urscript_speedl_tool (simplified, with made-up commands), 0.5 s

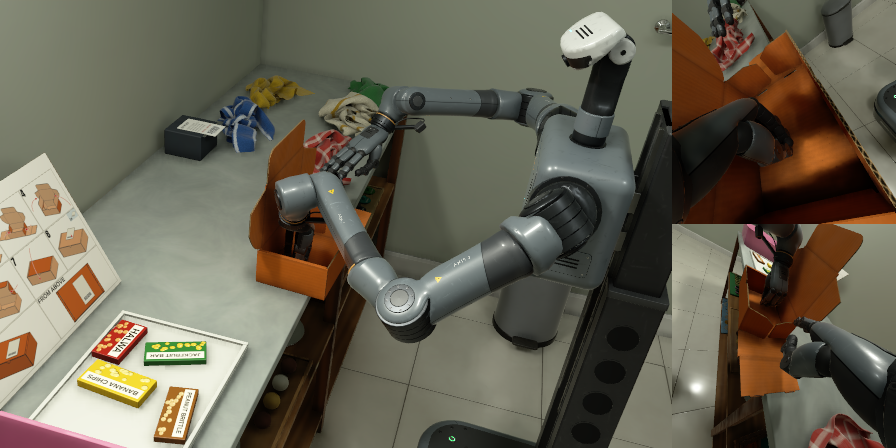R 153 829 1633, -4 99 -13, -76 -12 -64, 49, tips 34 82 88, 33 143 97, 6 153 101, -22 146 96. L 15 905 1349, -3 99 -16, -13 -16 -98, 0, tips 16 -42 123, 24 -53 123, 6 -51 124, -13 -51 121. Base. Camera 1723, 5 51 86, 99 -11 0

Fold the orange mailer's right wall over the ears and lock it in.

right: speedl(in_tool([-0.034, 0.109, 0.006, -0.07, -0.16, 0.39]), a=5)
right: rq_move(123)
right: set_thumb([0.000, 0.000, 0.000])
right: set_index([0.000, 0.000, 0.000])
right: set_middle([0.000, 0.000, 0.000])
right: set_ring([0.000, 0.000, 0.000])
left: speedl(in_tool([0.000, 0.000, 0.000, 0.00, 0.00, 0.00]), a=5)
left: rq_move(253)
left: set_thumb([0.000, 0.000, 0.000])
left: set_index([0.000, 0.000, 0.000])
left: set_middle([0.000, 0.000, 0.000])
left: set_ring([0.000, 0.000, 0.000])
set_base([0.000, 0.000, 0.000])
